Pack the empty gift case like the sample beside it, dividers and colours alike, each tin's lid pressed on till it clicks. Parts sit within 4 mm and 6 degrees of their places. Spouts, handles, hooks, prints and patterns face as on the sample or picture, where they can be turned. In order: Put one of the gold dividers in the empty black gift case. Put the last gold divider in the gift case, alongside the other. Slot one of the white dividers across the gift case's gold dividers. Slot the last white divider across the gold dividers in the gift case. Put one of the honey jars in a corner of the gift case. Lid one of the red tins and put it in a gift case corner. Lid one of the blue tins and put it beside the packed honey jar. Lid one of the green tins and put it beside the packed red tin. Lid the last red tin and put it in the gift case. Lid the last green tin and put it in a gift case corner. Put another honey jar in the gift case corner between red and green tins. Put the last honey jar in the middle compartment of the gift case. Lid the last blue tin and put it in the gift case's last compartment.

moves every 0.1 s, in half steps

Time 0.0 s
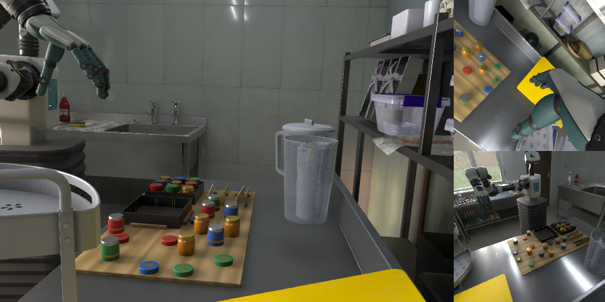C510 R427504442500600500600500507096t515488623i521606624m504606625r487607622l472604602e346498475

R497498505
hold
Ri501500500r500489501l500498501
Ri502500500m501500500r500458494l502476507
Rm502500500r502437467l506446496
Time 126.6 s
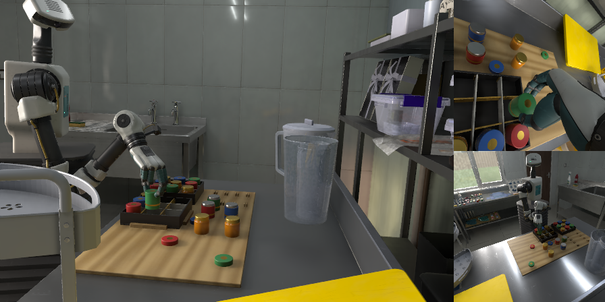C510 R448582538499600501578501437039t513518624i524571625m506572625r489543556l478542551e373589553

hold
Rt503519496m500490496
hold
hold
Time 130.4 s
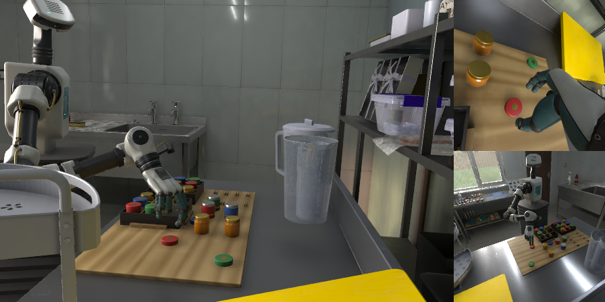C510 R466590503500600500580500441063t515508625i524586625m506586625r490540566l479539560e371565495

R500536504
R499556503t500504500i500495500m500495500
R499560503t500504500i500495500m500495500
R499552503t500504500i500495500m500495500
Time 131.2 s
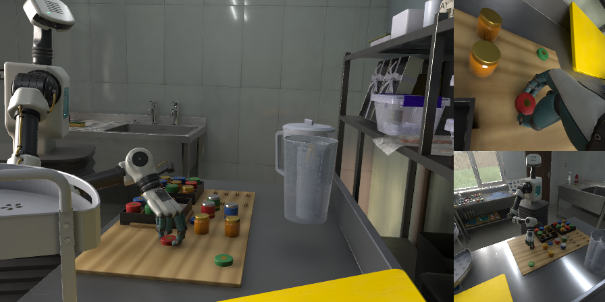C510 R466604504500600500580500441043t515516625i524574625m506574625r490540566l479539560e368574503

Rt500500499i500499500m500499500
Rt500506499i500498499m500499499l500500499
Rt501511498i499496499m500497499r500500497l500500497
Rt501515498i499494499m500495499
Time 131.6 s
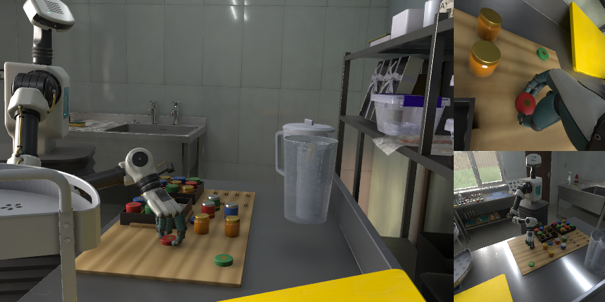C510 R466604504500600500580500441040t515518624i524573625m506573625r490540564l479539558e368574503

Rm500494499r500500497l501501497
Ri499492499m500493498r500500497l501501497
hold
Rr500500497l500500498
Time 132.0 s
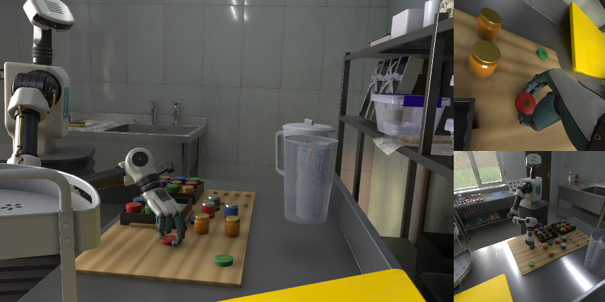C510 R466604504500600500580500441040t515518624i524572625m506573625r490540561l479540555e368574503

hold
Rt500514498r500501497l500501498
R497496499
hold
Rr500501498l500501498
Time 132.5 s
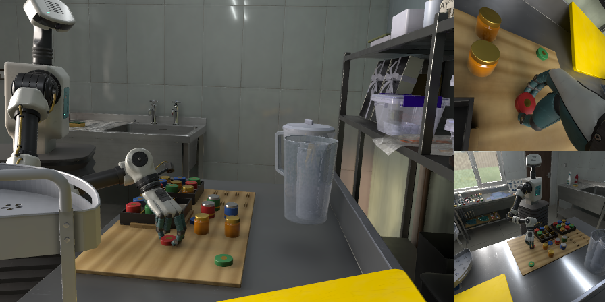C510 R465604503500600500580500441040t515518624i524572625m506573625r490541558l478541552e367573503

hold
hold
R501482502t501514498m500494499r500502499
R502464504500498500500
R506442517500496500500
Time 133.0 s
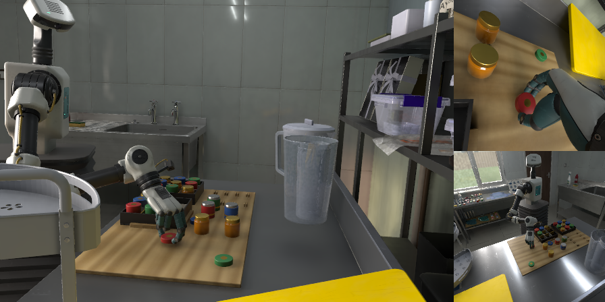C510 R466601504501600500581500441040t515518624i524572625m506573625r490543555l478542551e368572501

R511432532500494500500
R524430559500490500500
R534440579501486502500
R540458596499484503500
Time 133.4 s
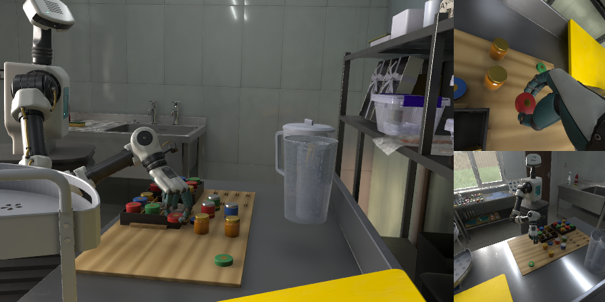C510 R470589513500600500584500446040t515518624i524572626m506573625r490543555l478542551e378576511

R543476602498482501500
R543488606500480500500
R543494603500480500500
R543496603500480500500
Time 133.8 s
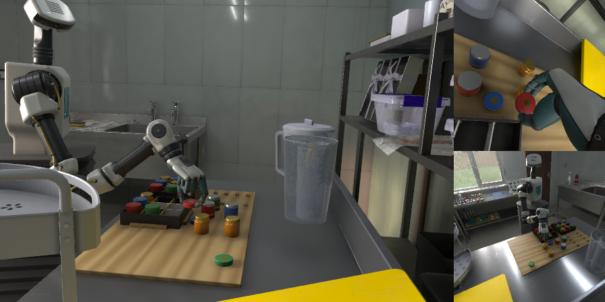C510 R479586533499600500590501457040t515518624i524572626m506573625r490543555l478542551e390582538

R542498604499482498500
R537500595499482498500
R532504584499484498500
R525508561500488500500
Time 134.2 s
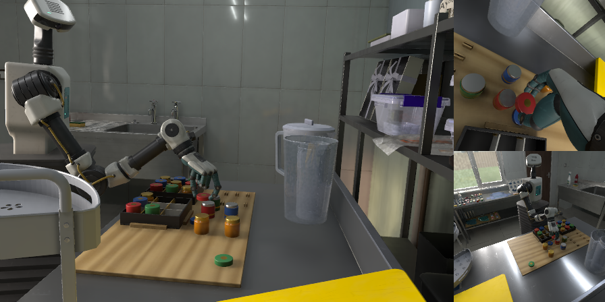C510 R486587550500600499595500468040t515518624i524572626m506573625r490543555l478542551e396580559

R516512541502494499500
R508508521502496499500
hold
hold
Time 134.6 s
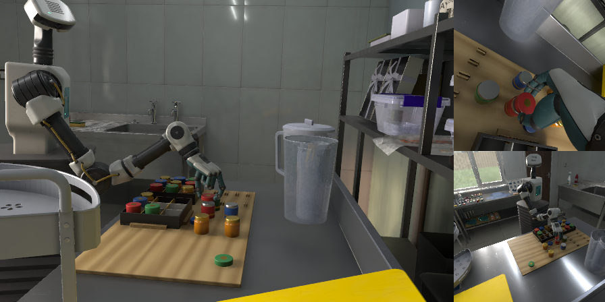C510 R489589557500600500596500472040t515518624i524572626m506573625r490543555l478542551e396579563

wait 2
R496498502t502518497i499491498m500491497r500500501l500500501
R497498504497500499500t503531492i498484496m499485495l501499501
R497500504496500500500t505541485i498479493m499480492
R500504504494500501500
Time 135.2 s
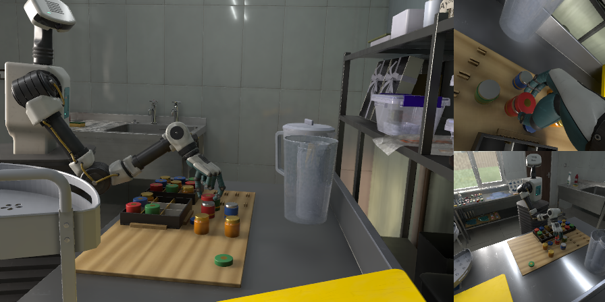C510 R489589557500600499596500472038t515519624i524572625m505572625r490543556l478541552e396579564

R499508503494500501500t504542484i497477493m500479492l500501500
R499508503
R496508502r499500499
R498508501
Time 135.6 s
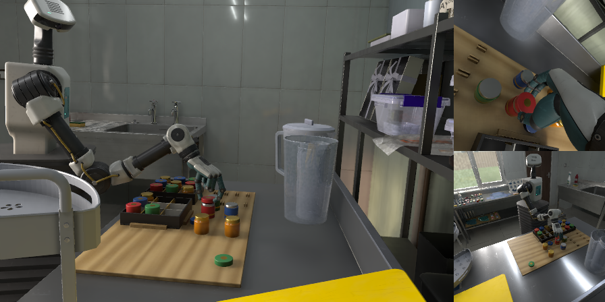C510 R489591558499600496596499472037t516519625i524572625m505571625r490543556l478542551e395580565

R498510501
R498510501
R497510504
R497508504
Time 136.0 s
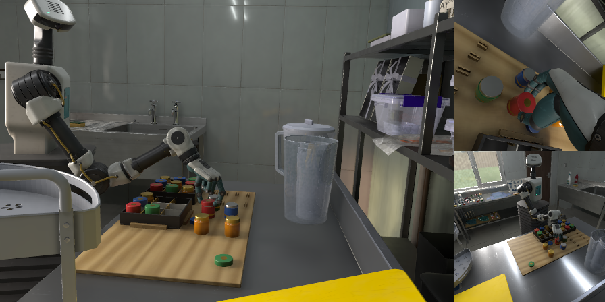C510 R489594557499600496596499472037t516519625i524572625m505571625r489543556l478542551e394580564

R497508504
R498508501
R498512501
R498514501
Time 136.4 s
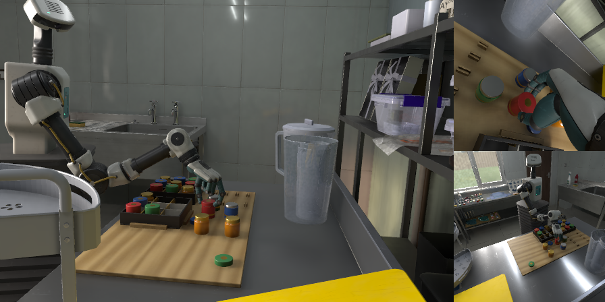C510 R489594558500600496596499472037t516519624i524571625m505571625r489543556l478542551e394580564

R496516502
R496520502
R496522502
R496526502499500503500
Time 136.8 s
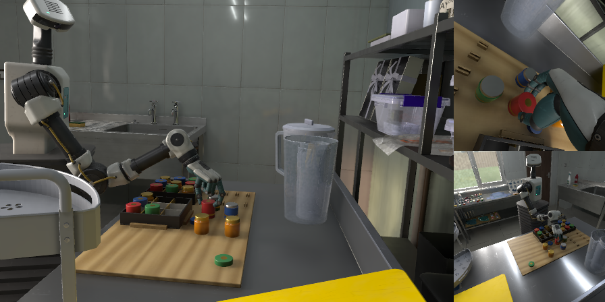C510 R489595558501600496596498472037t515519624i524571625m505571625r489543556l478542551e394581564

R496528502
R503500501500500500500
R498498501499500503500
hold
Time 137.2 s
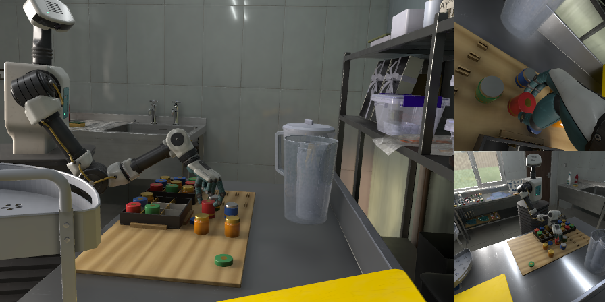C510 R490595557500600496596499472037t516519624i524571625m505571625r489543556l478542551e394580564

hold
hold
R498502501
hold
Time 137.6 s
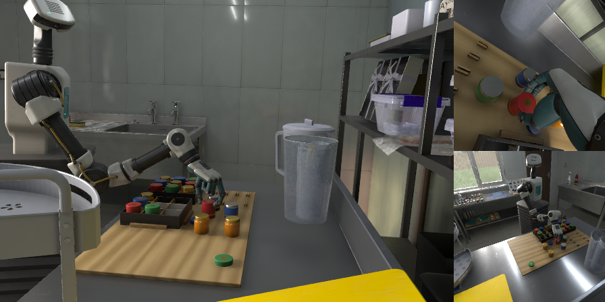C510 R490595557500600496596499472037t515519624i524571625m505571625r489543556l478542551e394580564

R496492502t503536488i498481495m500483494l500500499
R495478503t502531490i498484496m500485495
R496456502t502528493i498485497m500487496
R498434501t502525493i498486497m501488496
